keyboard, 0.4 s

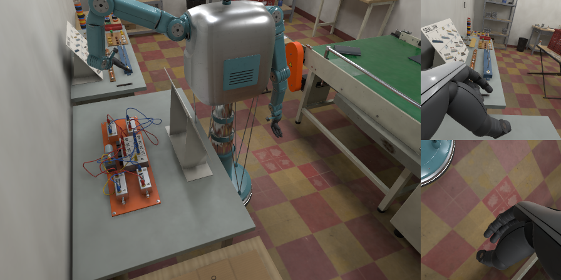R 483 1225 1424, 45 70 -55, -17 67 72, 25, tips 15 27 124, 21 67 125, 4 67 126. L -440 712 1371, 61 66 44, 59 0 -81, 40, tips 15 -9 124, 15 -84 126, 6 -44 74. Base. Camera 1795, 1 67 75, 100 -2 0

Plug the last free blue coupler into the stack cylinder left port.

esc
